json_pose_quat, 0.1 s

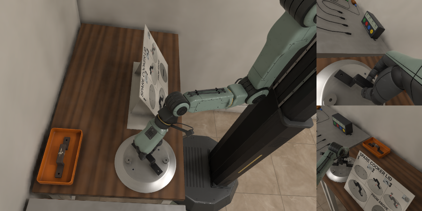R 438 214 945, 1 0 -100, 74 68 1, 8, tips 21 38 148, 22 75 150, 8 54 76, -14 51 67. Base. Camera 499 588 1862, -9 -55 -83, -99 -3 13
{"arm": {"position": [0.438, 0.214, 0.945], "rotation": [0.001, 0.401, 0.916, 0.003], "gripper": 0.008, "thumb": [0.021, 0.038, 0.148], "index": [0.022, 0.075, 0.150], "middle": [0.008, 0.054, 0.076], "ring": [-0.014, 0.051, 0.067]}, "base": [0.000, 0.000, 0.000]}

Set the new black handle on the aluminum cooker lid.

{"arm": {"position": [0.438, 0.214, 0.943], "gripper": 0.000, "thumb": [0.023, 0.056, 0.143], "index": [0.024, 0.058, 0.145], "middle": [0.008, 0.053, 0.076]}}
